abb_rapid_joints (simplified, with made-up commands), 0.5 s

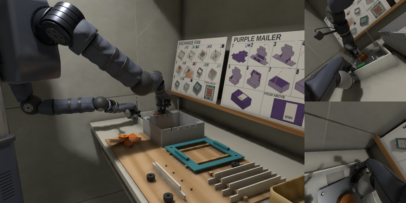R joints 44 25 -46 67 35 -59 19, 659 -204 842, -9 -2 -100, 98 16 -9, 27, tips 15 26 124, 24 67 125, 7 68 126, -10 40 63, -22 40 57. L joints 12 -6 -49 79 -43 -36 54, 522 -137 823, 47 -19 -86, -81 29 -50, 0, tips 13 -51 119, 16 -62 124, 7 -45 63, -10 -43 56, -22 -42 51. Torso joints 771. Base. Camera -427 -875 1189, 81 54 -22, 55 -83 -3
T_ROB_R: MoveAbsJ [44.0,25.1,-45.6,66.8,35.2,-59.2,18.9], v10, fine, tool0;
T_ROB_R: g_MoveTo 26.6;
T_ROB_R: Set_thumb [14.6,26.1,124.2];
T_ROB_R: Set_index [24.0,67.3,124.9];
T_ROB_R: Set_middle [6.9,68.0,125.6];
T_ROB_R: Set_ring [-9.8,40.0,62.6];
T_ROB_R: Set_little [-21.6,39.8,56.6];
T_ROB_L: MoveAbsJ [11.5,-5.9,-48.7,78.9,-42.5,-36.4,54.1], v10, fine, tool0;
T_ROB_L: g_MoveTo 0.0;
T_ROB_L: Set_thumb [12.8,-51.3,119.2];
T_ROB_L: Set_index [15.7,-61.5,124.3];
T_ROB_L: Set_middle [6.6,-44.9,62.6];
T_ROB_L: Set_ring [-10.2,-43.2,55.5];
T_ROB_L: Set_little [-22.2,-42.2,50.9];
Set_torso [770.6];
Set_base [0.0,0.0,0.0];

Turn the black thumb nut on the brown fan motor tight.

T_ROB_R: MoveAbsJ [53.6,22.2,-47.9,43.8,75.1,-61.5,-54.7], v200, fine, tool0;
T_ROB_R: g_MoveTo 21.5;
T_ROB_R: Set_thumb [14.6,31.1,124.3];
T_ROB_R: Set_index [24.0,63.7,124.9];
T_ROB_R: Set_middle [5.9,62.1,124.6];
T_ROB_R: Set_ring [-9.8,40.1,65.5];
T_ROB_R: Set_little [-20.8,38.8,59.2];
T_ROB_L: MoveAbsJ [11.9,-6.3,-48.5,76.9,-42.6,-35.8,54.7], v20, fine, tool0;
T_ROB_L: Set_thumb [25.8,-80.0,99.4];
T_ROB_L: Set_index [30.7,-8.2,82.6];
T_ROB_L: Set_middle [6.5,-44.9,62.6];
T_ROB_L: Set_ring [-10.4,-43.5,55.3];
T_ROB_L: Set_little [-21.8,-42.3,51.0];
